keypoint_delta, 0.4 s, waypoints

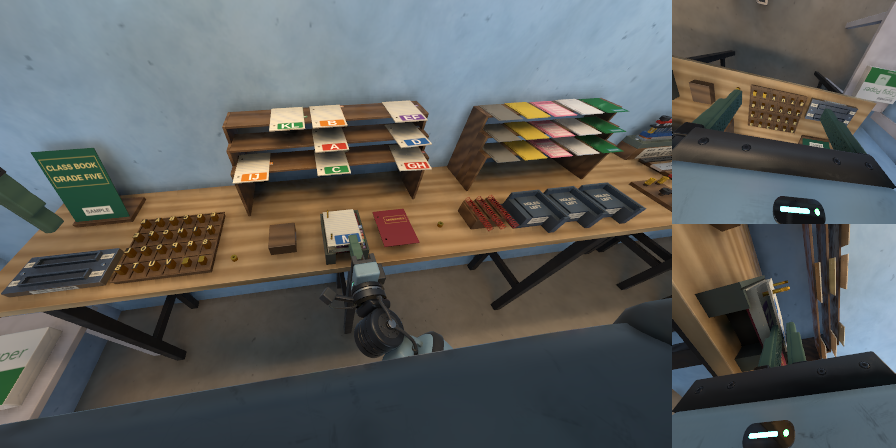R 41 440 323, -17 1 99, 0 -100 1, 9. L -407 201 170, 0 100 0, -99 0 -14, 110. Base. Head -8 49. Camera 1373, 0 76 65, 100 0 0

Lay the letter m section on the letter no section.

R512500500503498499502507500 L500500500 B500500499 E500496
